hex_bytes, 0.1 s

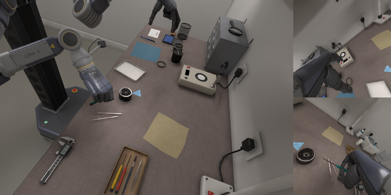R -92 497 397, 1 100 -2, 80 -2 -60, 0, tips 18 37 106, 19 54 108, 7 44 64, -10 42 57, -22 41 52. L 119 309 694, 0 100 0, -95 0 31, 90, tips 15 7 124, 23 -97 125, 6 -100 125, -10 -40 66, -21 -39 60. Camera 596, 12 75 65, 99 -16 0

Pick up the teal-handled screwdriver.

79383779576B7A77B7FFF80080D8008097F37F380080080080080080080080080084181584C7F97F983A33B80179181080083680D8008398008017F47E980B7F37E7
